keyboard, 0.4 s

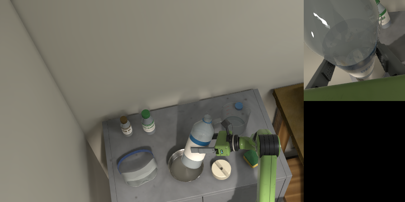R -7 1430 739, -96 21 16, 24 45 86, 78. Camera 1605, -10 83 55, 99 12 0

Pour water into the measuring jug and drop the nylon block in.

> a26 f4 s14 i12 q7 l7 x6
